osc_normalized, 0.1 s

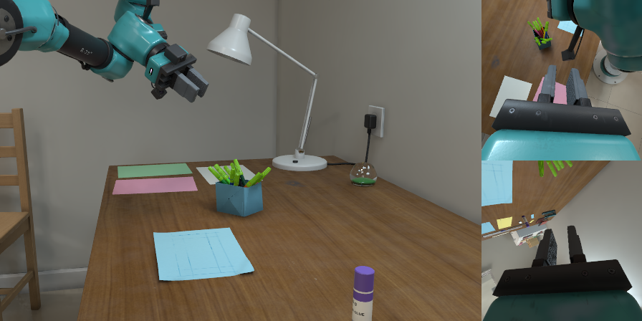R 766 212 263, 52 -61 -60, 85 45 29, 21. L 735 413 325, 5 -77 -63, -100 1 -9, 21. Camera 407 -750 327, 42 88 -21, 90 -43 0

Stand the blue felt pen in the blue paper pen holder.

done
